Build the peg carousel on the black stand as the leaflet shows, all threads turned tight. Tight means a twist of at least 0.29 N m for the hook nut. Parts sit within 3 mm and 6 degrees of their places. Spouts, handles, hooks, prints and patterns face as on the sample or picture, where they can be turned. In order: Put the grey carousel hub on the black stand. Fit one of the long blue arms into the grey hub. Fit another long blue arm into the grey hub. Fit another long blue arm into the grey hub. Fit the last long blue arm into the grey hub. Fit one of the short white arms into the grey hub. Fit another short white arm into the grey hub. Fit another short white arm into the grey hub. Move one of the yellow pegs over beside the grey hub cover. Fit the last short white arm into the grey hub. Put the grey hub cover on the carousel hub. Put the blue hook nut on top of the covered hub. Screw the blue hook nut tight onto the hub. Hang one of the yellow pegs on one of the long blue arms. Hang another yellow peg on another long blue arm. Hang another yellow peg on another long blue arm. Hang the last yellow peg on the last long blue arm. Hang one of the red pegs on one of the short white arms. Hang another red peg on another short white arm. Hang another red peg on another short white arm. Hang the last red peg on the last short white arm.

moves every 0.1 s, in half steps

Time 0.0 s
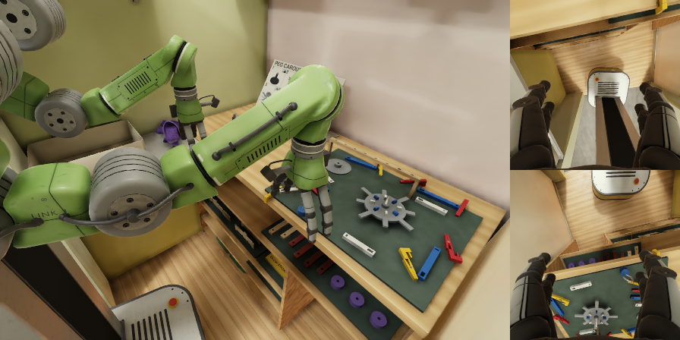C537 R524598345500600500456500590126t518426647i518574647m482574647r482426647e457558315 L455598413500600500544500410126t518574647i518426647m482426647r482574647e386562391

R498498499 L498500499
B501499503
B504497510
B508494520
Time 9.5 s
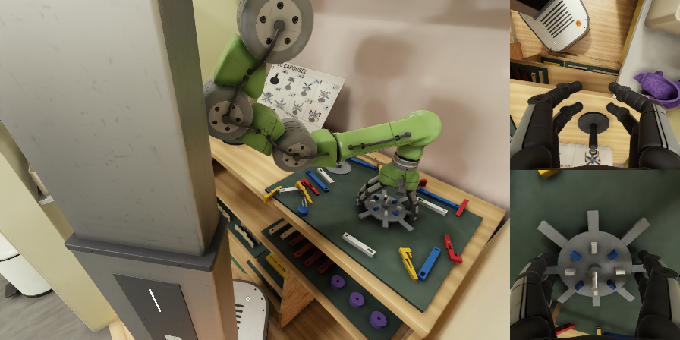C537 R597630380499600500407500538126t518429647i518571647m482571647r482429647e521572370 L437601453508599509427500569038t518527647i518473647m482473647r482527647e409571382

Rt500512500i500489500m500489500r500511500
Rt500510500i500489500m500489500r500511500
Rt500508500i500496500m500496500r500504500
Ri500496500m500496500r500504500
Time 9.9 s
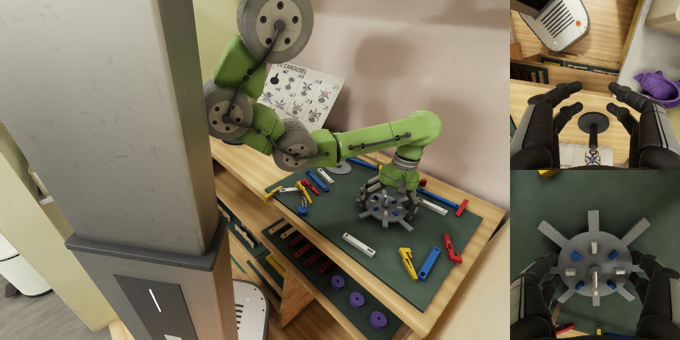C537 R597630380499600500407500538104t518441647i518561647m482561647r482439647e521572370 L437601453508599509427500569038t518527647i518473647m482473647r482527647e409571382

Rt500502501i500491501m500491501r500509501
Rt500515503i500466500m500465500r500534500
Rt500532500i500446492m500444492r500554492
Rt500538498i500441488m500440488r500562488
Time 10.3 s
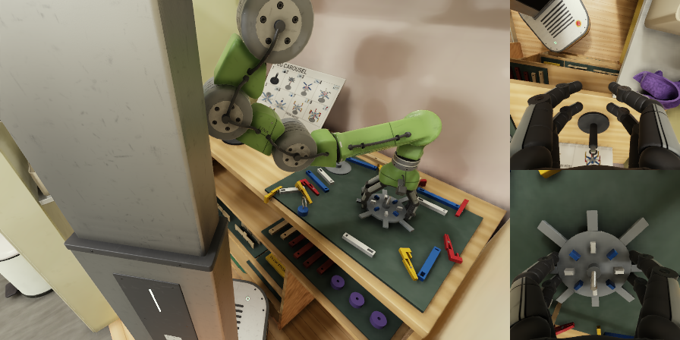C537 R597630380499600500407500538098t519442648i518556647m482556647r482441647e521572370 L437601453508599509427500569038t518527647i518473647m482473647r482527647e409571382

Rt500537498i500445490m500444490r500560489
Rt499533499i500449492m500448492r500556492
Rt499529500i500454494m500453494r500551494
Rt499525501i500460497m500459497r500545497
Rt499521501i500465498m500464498r500540498
R497496500t499517502i500471500m500470500r500535500
R497480500t499515501i500473500m500472500r500532500
R497458503t499514501i500475500m500474500r500531500
R492432514t499516501i500473500m500472500r500533500
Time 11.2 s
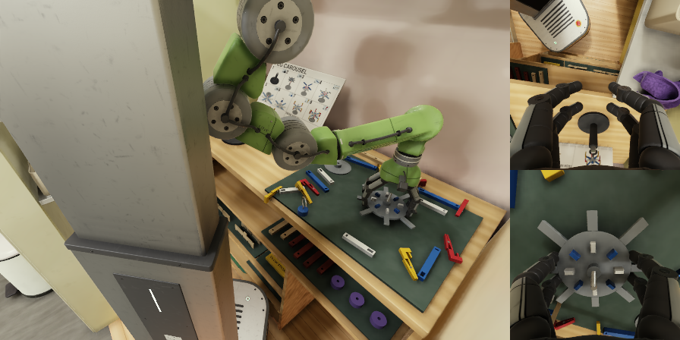C537 R597626380500600500407500538099t519441648i518556648m482557647r482440647e521570370 L437601453508599509427500569038t518527647i518473647m482473647r482527647e409571382

R485414529500498500500t499517502i500472500m500471500r500534500
R487416554500496500500i500471500m500470500r500535500e508472512
R495430580500496500500t499518501i500470499m500469499r500536499e522480518
R503448605500494500500t499519501i501469499m501467499r501538499
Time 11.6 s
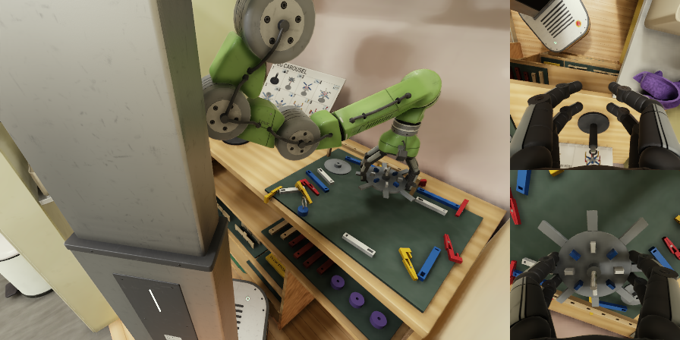C537 R595609392500600499407500536099t519441648i518556648m482557647r482440647e522565373 L436601453508599509427500569038t518527647i518473647m482473647r482527647e409571381

R508462622500490500500t499521501i501466499m501465499r501540499
R502474625502488501500
R489478625502488501500t499520501
R463482619502490501500
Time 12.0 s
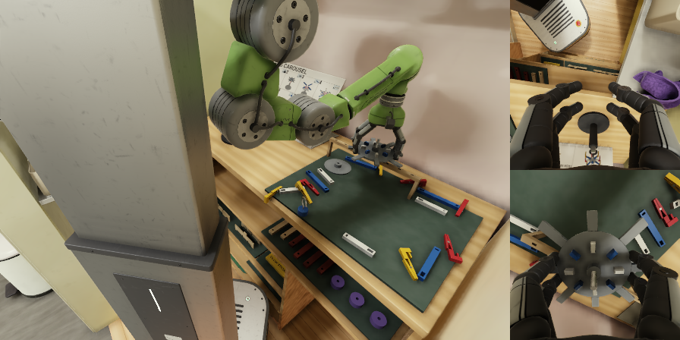C537 R595603419500600499404500528099t519441648i518556648m482557647r482440647e531561382 L437601453507599509427500569038t518527647i518473647m482473647r482527647e409571381

R438482612503490500500e494490536
R419484601503488500500e479492529
R408484593503488500500e476496527 L495498496
R403486586502490501500e474500526
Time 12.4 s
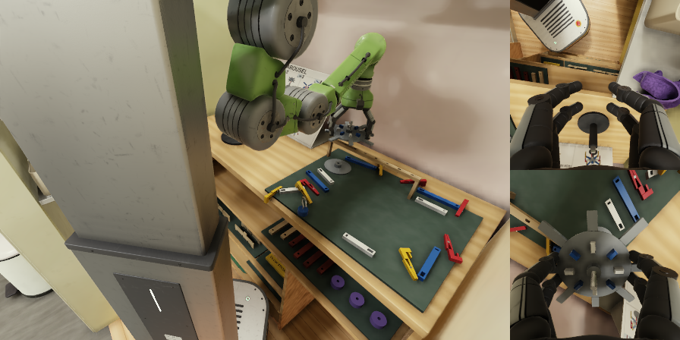C537 R579600442500600499402500520099t519441648i518556648m482557647r482440647e528559389 L437601453508599509427500569038t518527647i518473647m482473647r482527647e409570381

R399488581502490501500e474498526
R394488574502488501500e471498523
R391488569502488501500e471498523
R386486565502490501500e472498526
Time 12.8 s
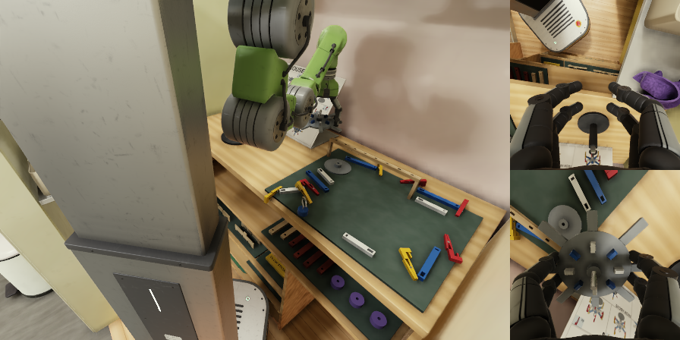C537 R556597459500600499401500512099t519441648i518556648m482557647r482440647e522559395 L437601453507599508427500569038t518527647i518473647m482473647r482527647e409570381

R386486562502490501500e472496529
R384488561502488501500e471494533
R386488559502488501500e470488537
R386490559502488501500e469480539 Le500502500
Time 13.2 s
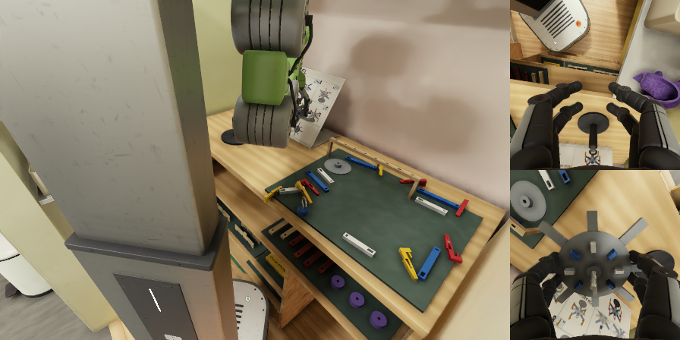C537 R531595473501600499400501504099t519441648i518556648m482557647r482440647e515557402 L436601453507599508427500569038t518527647i518473647m482473647r482527647e409570381

R386488559502488501500e468476543 Le502504501
R386490559502490501500e464480548
R386492559502490501500e462486554
R384496558502488501500i501466498m501465498r501541498e458488559
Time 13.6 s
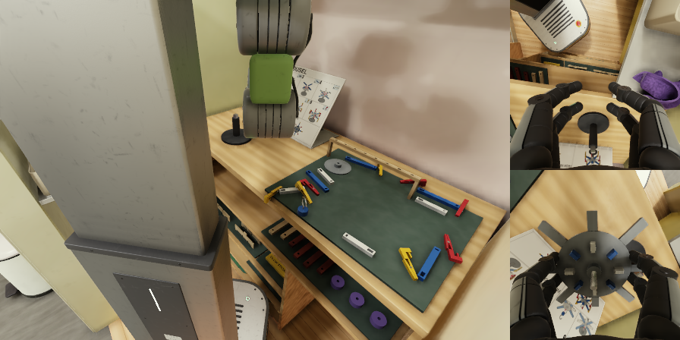C537 R506593486501600499400501495099t519441648i518556648m482557647r482440647e507552413 L436601453508599509427500569038t518527647i518473647m482473647r482527647e409571381

R387502558502490501500
R402512552503492503500
R422522540503494503500
R450530524i501466499m501465499r501540499
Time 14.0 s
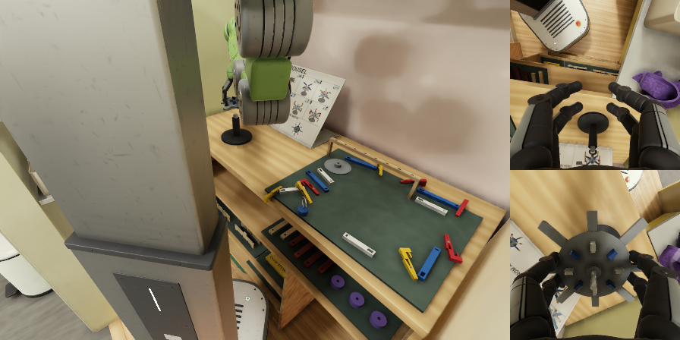C537 R484596498501600499401501489099t519441648i518556648m482557647r482441647e497551424 L436601453508599509427500569038t518527647i518473647m482473647r482527647e409571381

R474530513
R491524505
R497518500i501466498m501465498r501541498
R501510498i501466498m501464498r501541498
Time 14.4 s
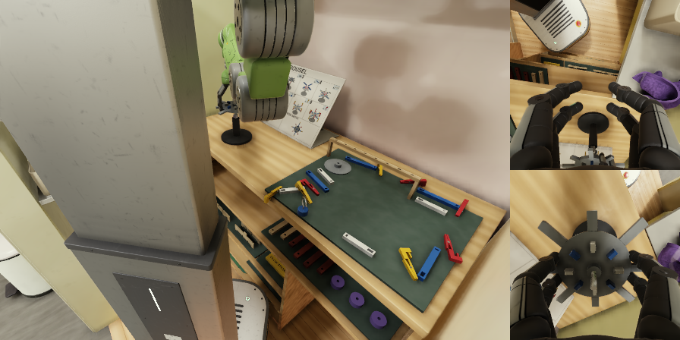C537 R480601500500600499401500489099t519441648i518556648m482557647r482441647e496554426 L436601453508599509427500569038t518527647i518473647m482473647r482527647e409571381

hold
hold
R501498498
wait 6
Ri501466498m501465498r501541498
R503498497i501466498m501465498r501541498
Ri501466498m501464498r501541498
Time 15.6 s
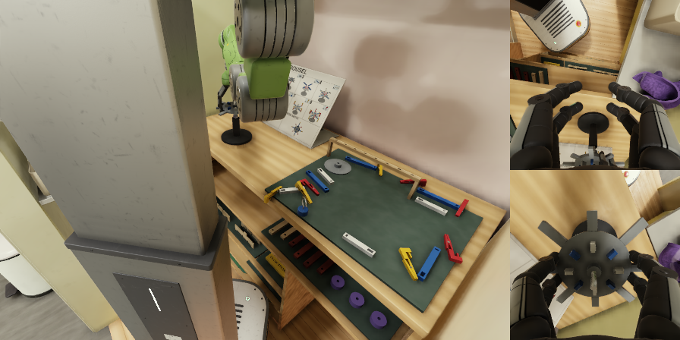C537 R480602500500600500401500489099t519441648i518556648m482557647r482441647e496554426 L436601453508599508427500569038t518527647i518473647m482473647r482527647e409571381

Ri501466498m501464498r501541498
Ri501466498m501465498r501541498
Ri501466498m501465498r501541498
Ri501466498m501464498r501541498
R501498496497500500500t499519500i501466498m501464498r501541498
R499500494494500498500i501466498m501464498r501541498
R499504494i501466498m501465498r501541498
